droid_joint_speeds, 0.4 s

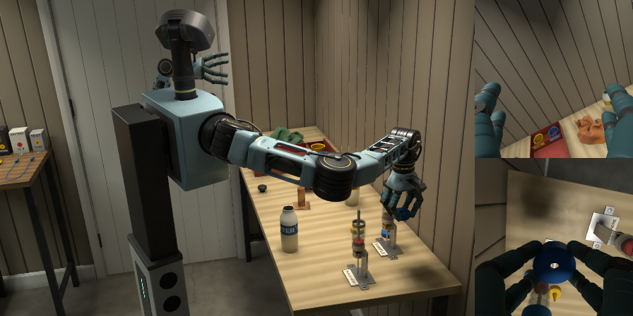R joints 65 62 -66 84 78 -90 -151, 516 -390 192, 2 0 -100, -99 16 -2, 25, tips 19 -20 130, 19 22 131, -19 22 131, -19 -22 131. L joints -15 37 72 133 108 -74 43, 369 388 515, 88 -47 -7, -46 -78 -43, 112, tips 19 66 131, 19 -66 131, -19 -66 131, -19 66 131. Torso joints 781. Base. Camera -435 -1293 902, 41 83 -38, 88 -47 -8

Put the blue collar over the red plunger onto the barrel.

[0.02, 0.45, 0.17, 0.92, 0.28, -0.22, 0.17, 0.90, 0.000, 0.000, 0.000, 0.000, 0.000, 0.000, 0.000, 0.000, 0.000, 0.000, 0.000, 0.000, 0.00, 0.00, 0.00, 0.00, 0.00, 0.00, 0.00, 0.00, 0.000, 0.000, 0.000, 0.000, 0.000, 0.000, 0.000, 0.000, 0.000, 0.000, 0.000, 0.000, 0.000, 0.000, 0.000, 0.000]
